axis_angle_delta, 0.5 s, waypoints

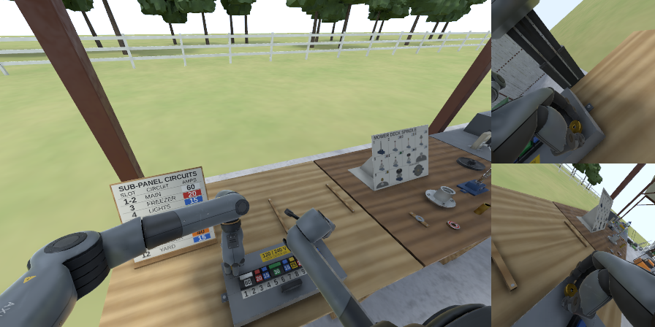R 403 -388 76, 0 0 -100, 36 -93 0, 24, tips 17 25 124, 25 65 126, 6 65 125, -14 42 56. L 399 -58 77, 1 0 -100, 100 -9 1, 24, tips 17 -25 124, 25 -65 125, 6 -65 125, -14 -43 56. Base. Camera 132 -27 707, 76 -24 -61, -30 -95 0

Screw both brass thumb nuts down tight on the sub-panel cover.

right position: 0.0 0.1 0.1; rotation: 0.00 0.00 1.00 56.7; gripper: 3.2; thumb: 0.0 -0.3 0.0; index: 0.1 0.6 -0.1; middle: 0.0 0.5 0.0; ring: 0.0 -0.2 1.0
left position: -0.2 0.0 0.0; rotation: -0.01 0.00 1.00 59.7; gripper: 3.2; thumb: 0.0 0.3 0.0; index: 0.0 -0.5 0.0; middle: 0.0 -0.6 0.0; ring: 0.0 0.2 1.0
base: 0.0 0.0 0.0
